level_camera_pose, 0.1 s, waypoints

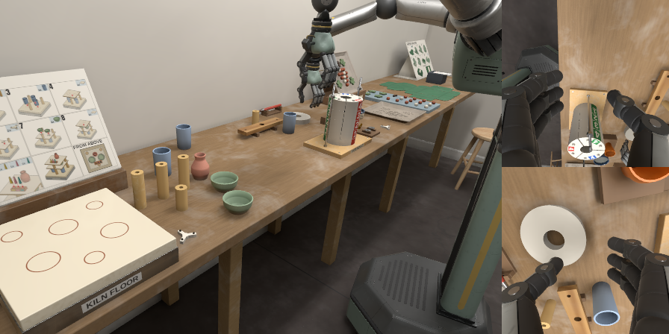R 285 430 1599, 0 100 -1, 66 0 -75, 57, tips 0 -38 144, 23 36 147, 0 36 147, -23 37 147. L 212 234 1126, 0 100 -1, -75 0 66, 57, tips 0 38 145, 23 -37 147, 0 -36 147, -23 -37 147. Base. Camera 536, 2 44 90, 100 -5 0
R571607650500600499566500425057t500500500i500500500m500500500r500500500 L553559531500600499425500566057t500500500i500500500m500500500r500500500 B500500500

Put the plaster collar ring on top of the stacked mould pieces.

R569611652500600500559500420057i500499500r500501501 L553559531500600499425501566057i500499500
